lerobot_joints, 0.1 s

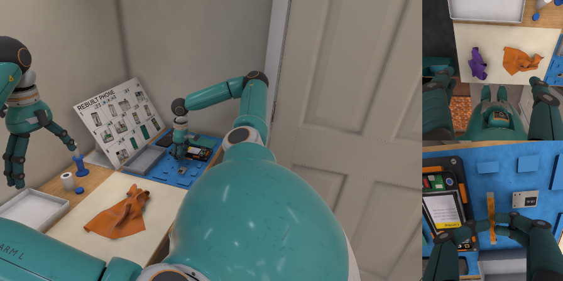R joints 94 112 -86 114 100 -68 -67, 392 -465 27, 0 1 -100, 2 100 1, 4, tips 0 -12 130, 12 9 131, -12 9 131. L joints 131 44 -60 81 -71 115 -17, 480 45 313, 0 0 -100, 0 -100 0, 126, tips 0 75 145, 12 -74 147, -12 -74 147. Torso joints 401. Base. Camera -37 379 664, 29 -81 -50, -94 -34 2
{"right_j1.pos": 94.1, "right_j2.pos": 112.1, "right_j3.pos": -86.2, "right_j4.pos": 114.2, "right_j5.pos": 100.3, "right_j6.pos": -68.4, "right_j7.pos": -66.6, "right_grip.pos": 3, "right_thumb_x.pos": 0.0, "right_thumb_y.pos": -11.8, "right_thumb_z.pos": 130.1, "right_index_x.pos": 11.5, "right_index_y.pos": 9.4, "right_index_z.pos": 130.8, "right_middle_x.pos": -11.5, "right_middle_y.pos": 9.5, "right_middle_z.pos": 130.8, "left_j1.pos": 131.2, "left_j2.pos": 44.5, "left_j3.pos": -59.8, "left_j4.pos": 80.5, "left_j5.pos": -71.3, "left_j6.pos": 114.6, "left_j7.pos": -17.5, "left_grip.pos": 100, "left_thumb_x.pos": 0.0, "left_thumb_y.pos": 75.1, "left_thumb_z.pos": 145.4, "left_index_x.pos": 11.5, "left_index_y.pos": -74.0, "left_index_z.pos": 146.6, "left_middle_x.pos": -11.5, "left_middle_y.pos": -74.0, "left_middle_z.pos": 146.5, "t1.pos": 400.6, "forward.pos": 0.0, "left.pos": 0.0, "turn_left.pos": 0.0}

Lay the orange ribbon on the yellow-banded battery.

{"right_j1.pos": 91.8, "right_j2.pos": 115.6, "right_j3.pos": -87.0, "right_j4.pos": 108.8, "right_j5.pos": 103.0, "right_j6.pos": -67.5, "right_j7.pos": -75.9, "right_grip.pos": 0, "right_thumb_x.pos": 0.0, "right_thumb_y.pos": -9.5, "right_thumb_z.pos": 128.9, "right_index_x.pos": 11.5, "right_index_y.pos": 7.6, "right_index_z.pos": 130.0, "right_middle_x.pos": -11.5, "right_middle_y.pos": 7.6, "right_middle_z.pos": 130.0, "left_j1.pos": 131.2, "left_j2.pos": 44.5, "left_j3.pos": -59.8, "left_j4.pos": 80.5, "left_j5.pos": -71.3, "left_j6.pos": 114.6, "left_j7.pos": -17.5, "left_grip.pos": 100, "left_thumb_x.pos": 0.0, "left_thumb_y.pos": 75.1, "left_thumb_z.pos": 145.4, "left_index_x.pos": 11.5, "left_index_y.pos": -74.0, "left_index_z.pos": 146.6, "left_middle_x.pos": -11.5, "left_middle_y.pos": -74.0, "left_middle_z.pos": 146.5, "t1.pos": 400.6, "forward.pos": 0.1, "left.pos": 0.0, "turn_left.pos": 0.0}
